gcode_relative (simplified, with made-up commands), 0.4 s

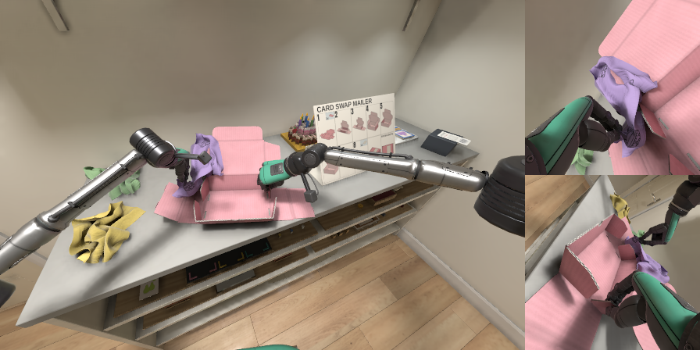R 578 -82 52, 43 -2 -90, 5 100 1, 0, tips 13 40 124, 23 51 124, 6 51 124, -10 43 56, -22 42 51. L 600 202 103, 8 20 -98, -100 5 -7, 0, tips 14 -40 124, 24 -48 125, 6 -48 126, -10 -43 56, -22 -42 51. Base. Head -6 33. Camera 148 -9 489, 75 -9 -66, -10 -99 1

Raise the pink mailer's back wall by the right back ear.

T2 G91 G1 X16.6 Y-15.3 Z34.7 A-3.8 B-4.0 C-4.5 S0.0
